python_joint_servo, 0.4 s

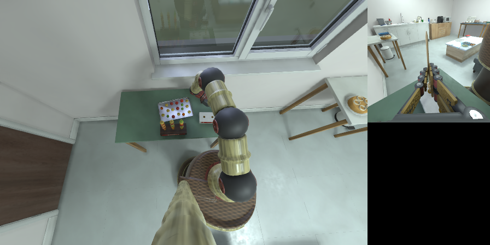R joints -21 61 29 65 -45 87 -18, 536 -17 155, -32 -88 -34, -94 34 0, 4. Torso joints 378. Base. Camera 36 205 1083, 35 6 -93, 18 -98 0
arm.servo_j([-0.364, 1.072, 0.509, 1.128, -0.791, 1.511, -0.314])
arm.gripper.move(0.004)
torso.move(0.378)
base.move(0.000, 0.000, 0.000)

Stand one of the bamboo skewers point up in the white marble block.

arm.servo_j([-0.363, 1.092, 0.508, 1.113, -0.793, 1.506, -0.311])
arm.gripper.move(0.000)
